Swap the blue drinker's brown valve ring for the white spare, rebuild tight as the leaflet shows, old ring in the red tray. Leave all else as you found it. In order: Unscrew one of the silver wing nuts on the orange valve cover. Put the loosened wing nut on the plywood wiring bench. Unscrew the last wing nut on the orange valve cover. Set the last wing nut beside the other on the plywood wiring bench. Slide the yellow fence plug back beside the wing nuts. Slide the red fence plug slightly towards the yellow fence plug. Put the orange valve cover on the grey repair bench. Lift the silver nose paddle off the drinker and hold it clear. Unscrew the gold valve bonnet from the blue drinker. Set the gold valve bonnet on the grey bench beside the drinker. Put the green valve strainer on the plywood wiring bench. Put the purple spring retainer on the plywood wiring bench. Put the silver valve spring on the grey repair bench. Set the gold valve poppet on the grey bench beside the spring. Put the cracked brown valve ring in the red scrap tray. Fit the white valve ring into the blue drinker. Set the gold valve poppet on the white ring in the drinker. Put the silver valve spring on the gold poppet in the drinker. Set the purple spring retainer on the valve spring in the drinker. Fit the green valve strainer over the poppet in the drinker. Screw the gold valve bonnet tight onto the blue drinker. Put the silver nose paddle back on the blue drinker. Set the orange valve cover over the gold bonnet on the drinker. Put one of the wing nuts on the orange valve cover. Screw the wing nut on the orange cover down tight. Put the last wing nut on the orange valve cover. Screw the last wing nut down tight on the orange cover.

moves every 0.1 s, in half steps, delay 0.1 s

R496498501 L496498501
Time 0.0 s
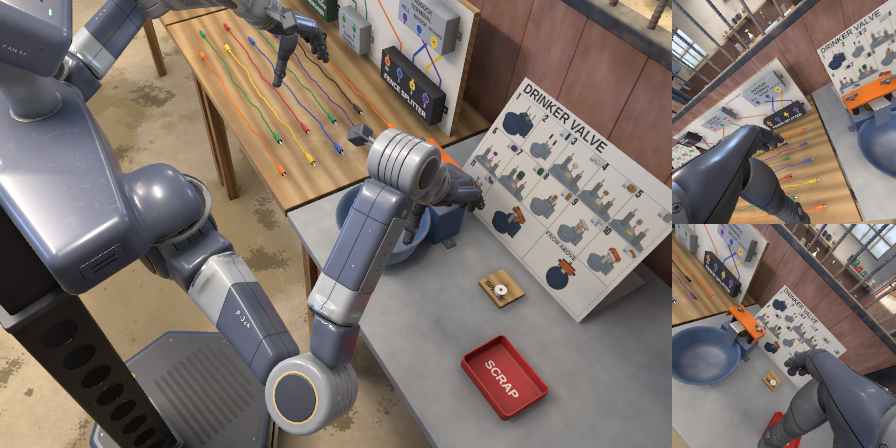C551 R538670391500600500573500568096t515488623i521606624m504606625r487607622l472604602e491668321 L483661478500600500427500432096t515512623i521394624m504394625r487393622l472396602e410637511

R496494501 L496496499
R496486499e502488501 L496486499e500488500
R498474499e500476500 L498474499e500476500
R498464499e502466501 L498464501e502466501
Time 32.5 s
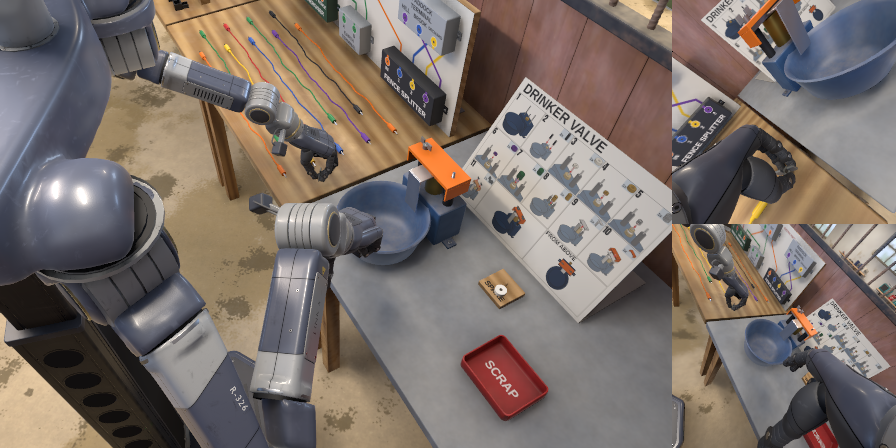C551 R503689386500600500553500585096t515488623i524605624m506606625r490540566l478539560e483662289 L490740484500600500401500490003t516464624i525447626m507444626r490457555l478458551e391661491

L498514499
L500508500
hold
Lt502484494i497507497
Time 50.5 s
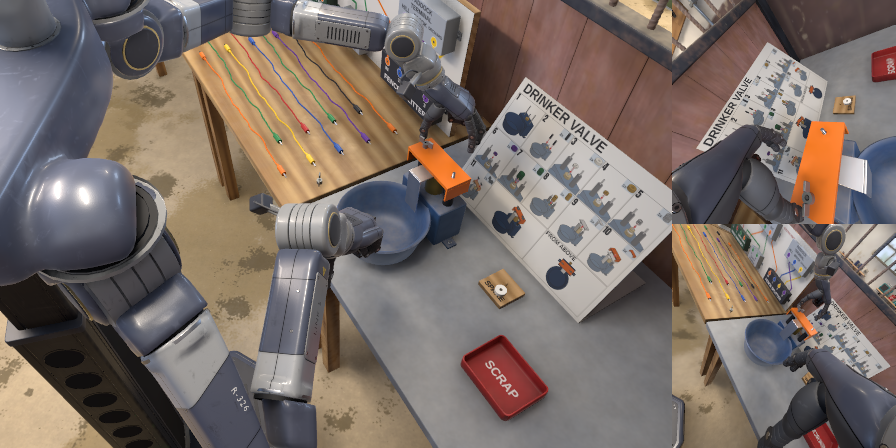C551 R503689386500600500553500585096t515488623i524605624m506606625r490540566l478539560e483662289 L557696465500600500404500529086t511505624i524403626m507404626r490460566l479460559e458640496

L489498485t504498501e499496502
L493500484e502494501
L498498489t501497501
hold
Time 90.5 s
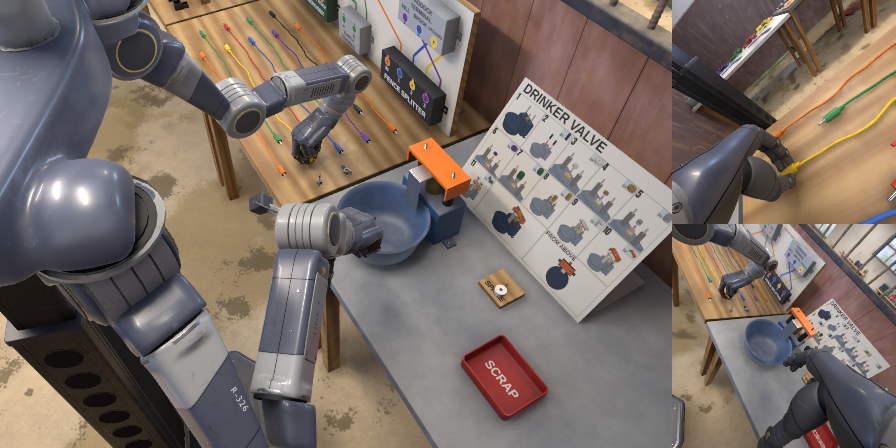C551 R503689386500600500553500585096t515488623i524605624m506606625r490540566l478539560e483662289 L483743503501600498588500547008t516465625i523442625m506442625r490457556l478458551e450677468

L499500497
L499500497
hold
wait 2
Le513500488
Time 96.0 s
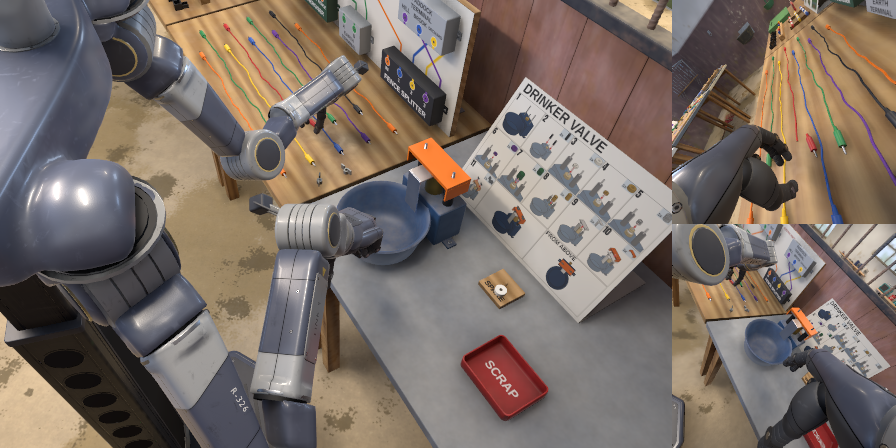C551 R503689386500600500553500585096t515488623i524605624m506606625r490540566l478539560e483662289 L484734523498600498567500426027t515474624i524433625m506432625r490460566l478461560e461679437

L499496542500588500500
L499498542500586500500
L497500540499584497500
L496500537499582497500
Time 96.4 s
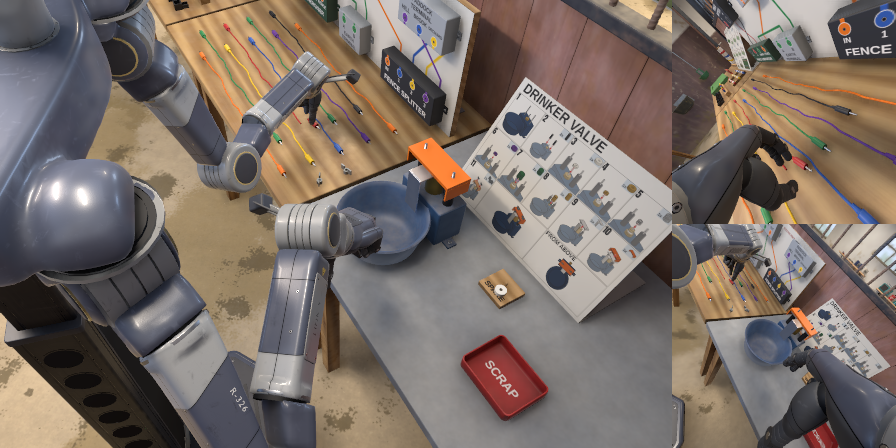C551 R503689386500600500553500585096t515488623i524605624m506606625r490540566l478539560e483662289 L484733532497600499507500400027t515474624i524433625m506432625r490460566l478461560e449686437

L495500528501576498500
L496500516501572498500
L496500505500568500500
L496500499500562500500
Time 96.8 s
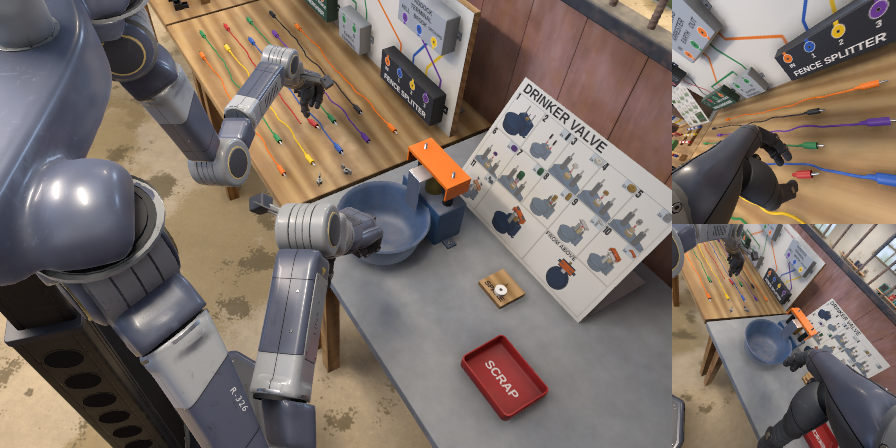C551 R503689386500600500553500585096t515488623i524605624m506606625r490540566l478539560e483662289 L483733537497600501452500412027t515474624i524433625m506432625r490460566l478461560e444688442

L497500497498554499500
L498500499499544497500
L498500499501526498500
hold
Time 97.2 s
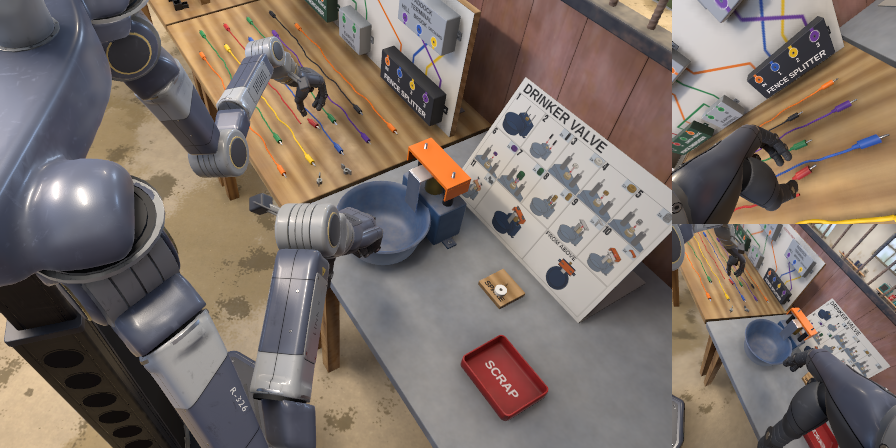C551 R503689386500600500553500585096t515488623i524605624m506606625r490540566l478539560e483662289 L483733537499600502424500436027t515474624i524433625m506432625r490460566l478461560e443687447

L498498499
hold
L498500499
L500510496
L503522493
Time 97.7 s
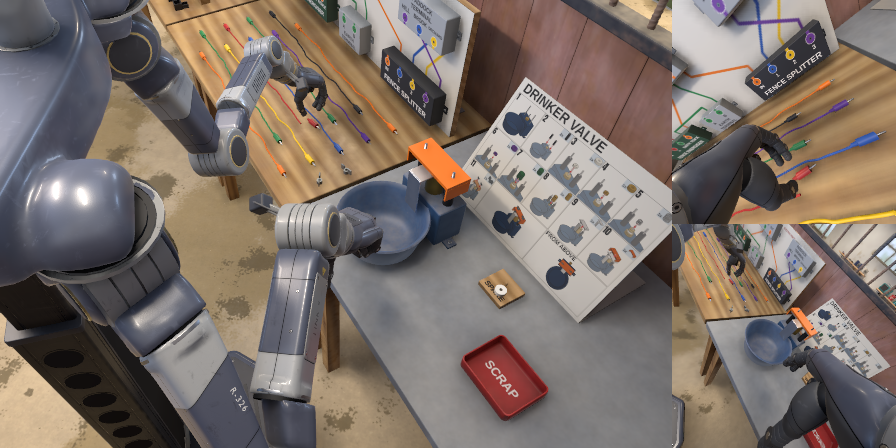C551 R503689386500600500553500585096t515488623i524605624m506606625r490540566l478539560e483662289 L483733537499600502423500437027t515474624i524433625m506432625r490460566l478461560e443687448

L506526490
L505524491
L502522494
L501518498500500500500
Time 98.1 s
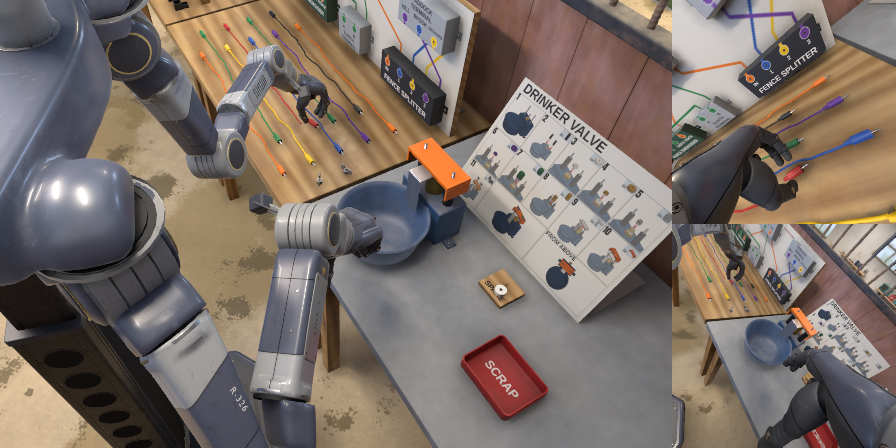C551 R503689386500600500553500585096t515488623i524605624m506606625r490540566l478539560e483662289 L484738536498600502423500437027t515474624i524433625m506432625r490460566l478461560e442688447

L498514499
L498510499
L498508499
L498508499
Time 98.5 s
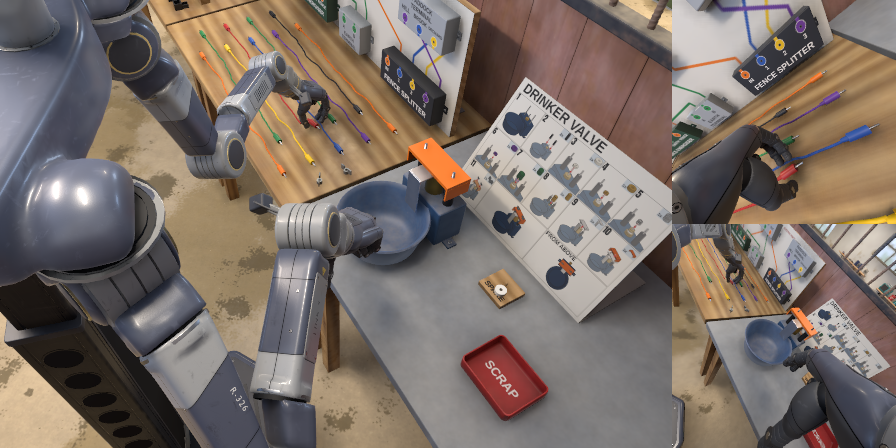C551 R503689386500600500553500585096t515488623i524605624m506606625r490540566l478539560e483662289 L485742536498600502423500437027t515474624i524433625m506432625r490460566l478461560e442688447

hold
hold
Lt500496500i500503500m500504500
Lt500495500i500504500
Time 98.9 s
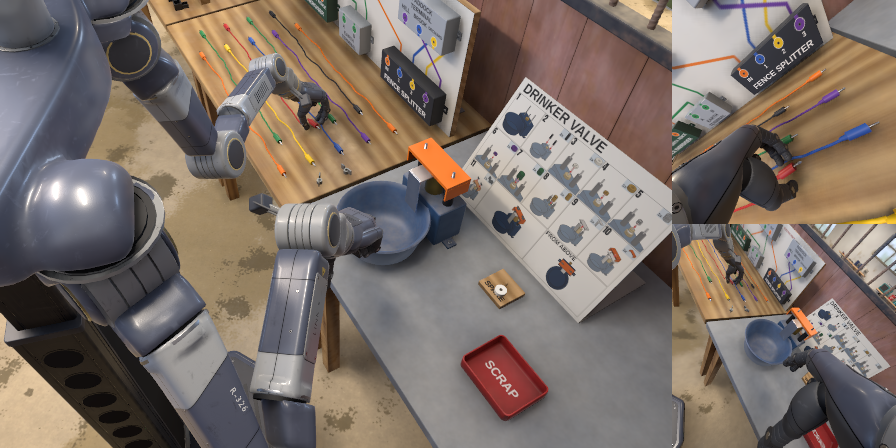C551 R503689386500600500553500585096t515488623i524605624m506606625r490540566l478539560e483662289 L485743536498600502423500436027t515474624i524433625m506432625r490460566l478461560e442688447

Lm500504500
Lt500495500i500504500m500504500
Lt500496500i500504500m500504500
Lt500496500i500504500m500504500
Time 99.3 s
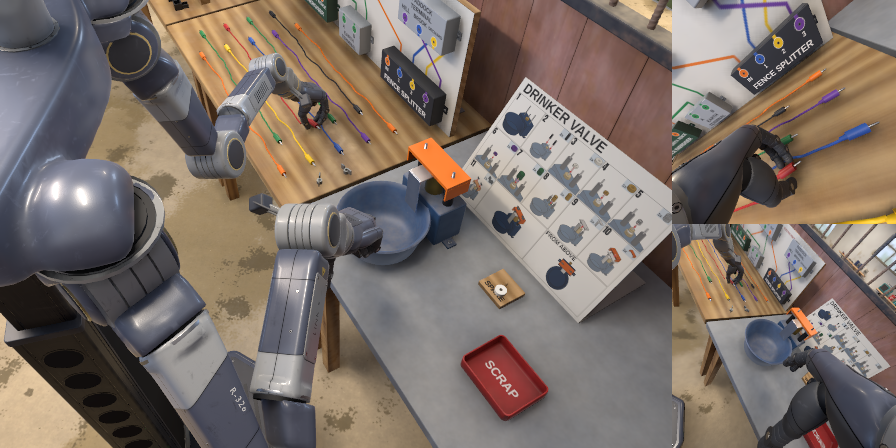C551 R503689386500600500553500585096t515488623i524605624m506606625r490540566l478539560e483662289 L485743536498600502423500436017t515470624i524438625m506438625r490460566l478461560e442688447

Lt500495500i500504500m500505500
Lt500495500i500504500m500505500
Lt500494499i500504500m500505500
Lt500499499m500499500
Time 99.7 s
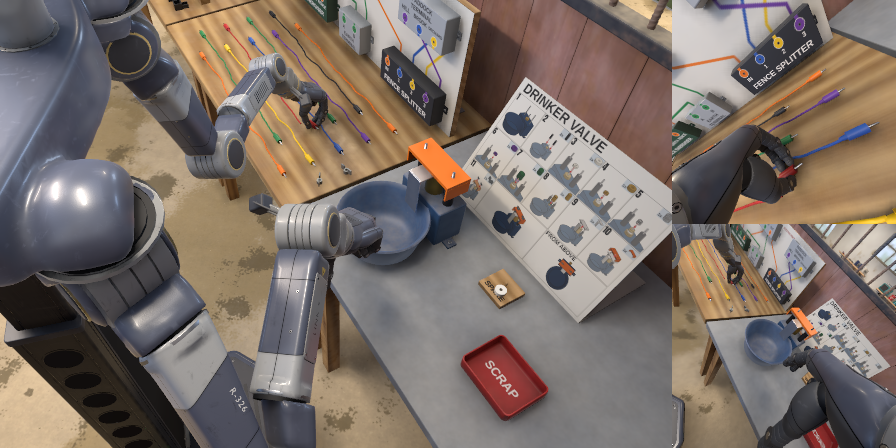C551 R503689386500600500553500585096t515488623i524605624m506606625r490540566l478539560e483662289 L485743536498600502423500436010t515467625i524442625m506442626r490460566l478461560e442688447

Lt500494498i499501499m500502499
Lt501489497i499503499m500504498r500500498l501499498
Lt501486496i499504498m500506497r500500497
L498496499i499505498l501500497
